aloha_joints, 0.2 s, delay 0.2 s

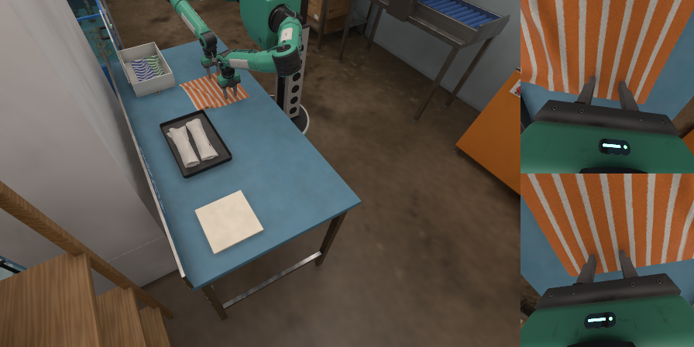R joints 98 11 -109 112 -89 71 10, 428 42 18, 0 0 -100, 100 0 0, 43. L joints 107 57 -123 131 85 -70 -18, 423 253 19, 0 0 -100, -100 1 0, 44. Torso joints 537. Base. Camera 865 1416 967, -28 -53 -80, -88 48 -1
[1.871, 1.002, -2.140, 2.291, 1.481, -1.225, -0.318, 0.40, 1.718, 0.190, -1.902, 1.956, -1.547, 1.240, 0.166, 0.39, 0.537, 0.000, 0.000, 0.000]

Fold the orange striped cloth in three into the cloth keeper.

[1.854, 0.999, -2.146, 2.282, 1.464, -1.213, -0.319, 0.37, 1.706, 0.185, -1.912, 1.950, -1.562, 1.232, 0.167, 0.39, 0.537, 0.000, 0.000, 0.000]
